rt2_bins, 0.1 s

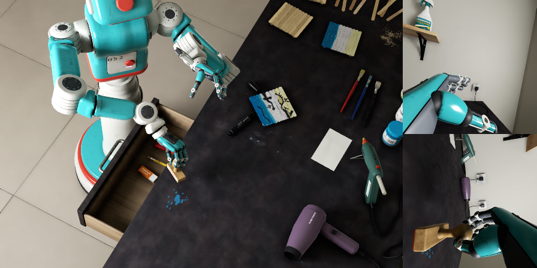R 473 60 213, 56 -7 -82, 54 79 30, 20, tips 10 14 83, 15 45 84, 2 44 84, -8 36 80, -19 37 72. L 428 141 444, 87 -43 -23, -49 -78 -39, 63, tips 10 8 81, 14 -69 82, 3 -70 83, -8 -70 80, -19 -69 68. Camera 1265 -223 1768, -47 21 -86, 30 95 6

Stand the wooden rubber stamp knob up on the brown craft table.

0 128 136 128 130 128 141 234 128 128 128 128 128 128 128 128 128 128 128 128 128 128 128 128 128 128 128 128 128 0 128 128 128 128 128 128 128 128 128 128 128 128 128 128 128
